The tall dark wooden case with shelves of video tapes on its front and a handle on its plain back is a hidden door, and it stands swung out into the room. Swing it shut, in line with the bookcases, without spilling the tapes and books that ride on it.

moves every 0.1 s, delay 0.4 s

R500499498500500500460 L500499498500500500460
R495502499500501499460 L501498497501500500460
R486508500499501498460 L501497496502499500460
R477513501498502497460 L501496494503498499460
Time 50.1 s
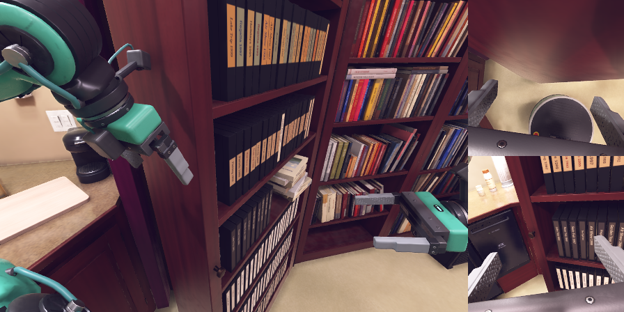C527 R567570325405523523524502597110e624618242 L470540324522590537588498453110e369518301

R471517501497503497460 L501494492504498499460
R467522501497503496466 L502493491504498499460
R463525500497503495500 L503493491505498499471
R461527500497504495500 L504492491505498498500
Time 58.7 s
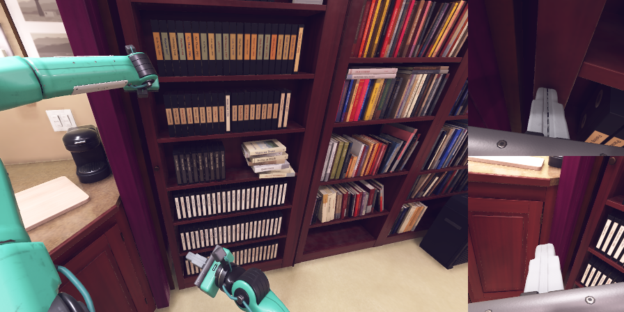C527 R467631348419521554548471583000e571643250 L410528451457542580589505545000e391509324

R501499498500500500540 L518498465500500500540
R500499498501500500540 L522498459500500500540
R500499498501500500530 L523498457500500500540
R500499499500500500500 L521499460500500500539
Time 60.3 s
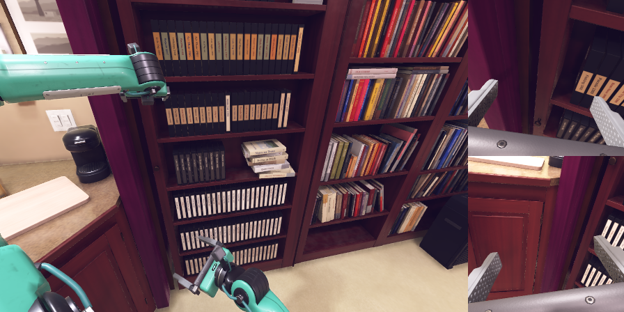C527 R466631348419521554548471583110e571643250 L426528422457542580589505545110e383506312

hold
hold
hold
hold
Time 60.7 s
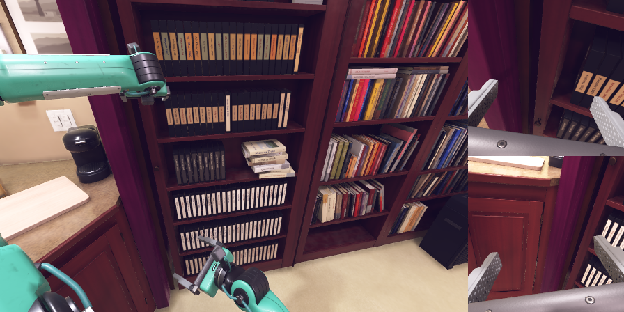C527 R466631348419521554548471583110e571643250 L426528422457542580589505545110e383506312

done
